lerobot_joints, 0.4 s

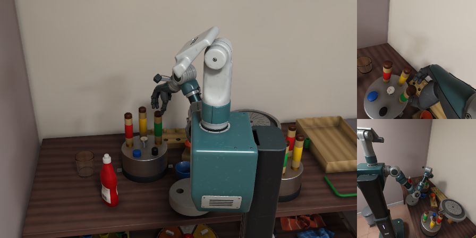R joints -13 33 75 115 38 -100 16, 237 -613 1102, 20 11 -97, 50 -87 1, 40, tips 15 19 125, 24 74 126, 6 74 125, -10 40 63, -21 39 59. Torso joints 827. Base. Camera 128 1001 2010, 1 -86 -51, -100 -2 1
{"j1.pos": -13.4, "j2.pos": 33.0, "j3.pos": 75.5, "j4.pos": 114.9, "j5.pos": 37.6, "j6.pos": -99.9, "j7.pos": 15.8, "grip.pos": 42, "thumb_x.pos": 14.9, "thumb_y.pos": 18.7, "thumb_z.pos": 124.6, "index_x.pos": 23.8, "index_y.pos": 74.4, "index_z.pos": 125.7, "middle_x.pos": 6.4, "middle_y.pos": 73.9, "middle_z.pos": 125.0, "ring_x.pos": -10.1, "ring_y.pos": 40.1, "ring_z.pos": 63.2, "little_x.pos": -21.4, "little_y.pos": 39.1, "little_z.pos": 58.7, "t1.pos": 827.4, "forward.pos": 0.0, "left.pos": 0.0, "turn_left.pos": 0.0}

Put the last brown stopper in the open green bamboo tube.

{"j1.pos": -18.0, "j2.pos": 31.7, "j3.pos": 87.4, "j4.pos": 118.9, "j5.pos": 53.4, "j6.pos": -103.2, "j7.pos": 21.4, "grip.pos": 66, "thumb_x.pos": 14.8, "thumb_y.pos": 5.9, "thumb_z.pos": 124.3, "index_x.pos": 23.8, "index_y.pos": 87.8, "index_z.pos": 125.2, "middle_x.pos": 6.5, "middle_y.pos": 87.5, "middle_z.pos": 125.3, "ring_x.pos": -10.1, "ring_y.pos": 40.0, "ring_z.pos": 65.8, "little_x.pos": -21.0, "little_y.pos": 39.2, "little_z.pos": 58.4, "t1.pos": 827.9, "forward.pos": 0.0, "left.pos": 0.0, "turn_left.pos": 0.0}
